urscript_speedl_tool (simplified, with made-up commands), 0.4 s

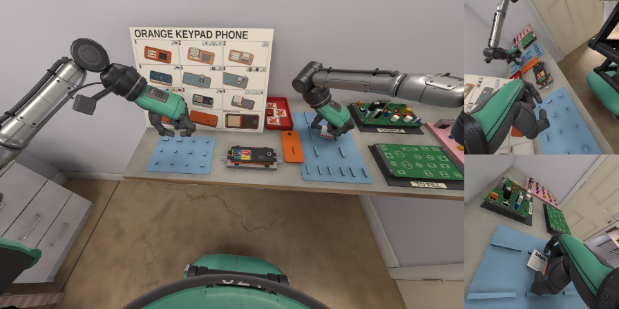R 326 418 404, 14 99 1, 90 -12 -41, 27, tips 16 18 106, 16 77 107, 6 43 75, -10 40 66, -22 39 60. L -147 329 305, 0 100 1, -100 0 1, 5, tips 18 -33 107, 18 -62 108, 6 -43 74, -10 -40 66, -21 -39 59. Base. Head 5 46. Camera 429, -1 80 59, 100 1 0

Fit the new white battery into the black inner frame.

right: speedl(in_tool([0.000, -0.001, 0.009, 0.00, 0.00, -0.02]), a=5)
right: rq_move(182)
right: set_thumb([0.000, 0.000, 0.000])
right: set_index([0.000, 0.000, 0.000])
right: set_middle([0.000, 0.000, 0.000])
right: set_ring([0.000, 0.000, 0.000])
right: set_little([0.000, 0.000, 0.000])
left: speedl(in_tool([0.001, 0.000, 0.001, 0.00, 0.00, 0.00]), a=5)
left: rq_move(241)
left: set_thumb([0.000, 0.000, 0.000])
left: set_index([0.000, 0.000, 0.000])
left: set_middle([0.000, 0.000, 0.000])
left: set_ring([0.000, 0.000, 0.000])
left: set_little([0.000, 0.000, 0.000])
set_base([0.000, 0.000, 0.000])
set_head([0.00, 0.00])
